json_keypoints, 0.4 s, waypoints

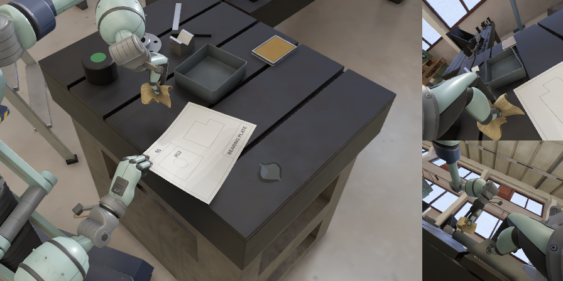R 428 195 933, 15 89 -43, 8 43 90, 0, tips 15 40 126, 17 53 126, 6 44 66, -10 42 59. L 370 419 980, 0 -1 -100, -4 -100 1, 3, tips 19 -29 124, 21 -48 125, 4 -46 125, -12 -44 120. Camera 823 -392 1810, -23 61 -76, 94 34 0
{"right": {"points": [409.5, 88.0, 984.8, 426.8, 190.2, 923.6, 428.3, 198.8, 941.6], "thumb": [15.0, 40.0, 125.7], "index": [16.7, 53.1, 126.1], "middle": [6.4, 43.7, 66.1], "ring": [-9.9, 42.0, 59.1]}, "left": {"points": [369.6, 421.1, 1099.7, 369.2, 407.9, 979.9, 370.1, 430.8, 979.5], "thumb": [18.6, -28.9, 123.9], "index": [21.3, -47.9, 124.8], "middle": [4.1, -45.7, 124.8], "ring": [-11.6, -44.4, 120.3]}}

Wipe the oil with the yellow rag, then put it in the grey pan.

{"right": {"points": [409.9, 87.7, 984.7, 427.1, 189.9, 923.5, 428.7, 198.5, 941.5], "thumb": [15.6, 51.3, 122.2], "index": [18.3, 42.5, 122.4], "middle": [6.4, 43.7, 66.0], "ring": [-9.9, 41.3, 59.2]}, "left": {"points": [402.8, 406.7, 1099.1, 402.7, 397.7, 979.0, 406.1, 417.4, 979.2], "thumb": [19.1, -63.8, 108.6], "index": [18.1, -27.3, 113.6], "middle": [5.5, -36.7, 119.9], "ring": [-11.0, -42.7, 119.8]}}
